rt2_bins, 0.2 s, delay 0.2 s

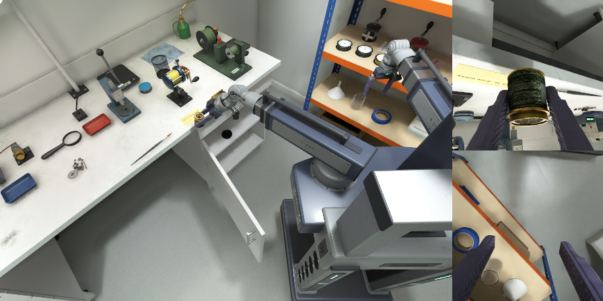R 551 -170 869, 0 0 -100, 0 100 0, 80. L 355 661 952, 7 76 -65, -100 9 0, 45. Camera -368 459 1736, 57 8 -81, 2 -100 -9

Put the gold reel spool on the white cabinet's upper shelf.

0 128 128 128 128 128 128 0 138 103 120 114 130 129 132
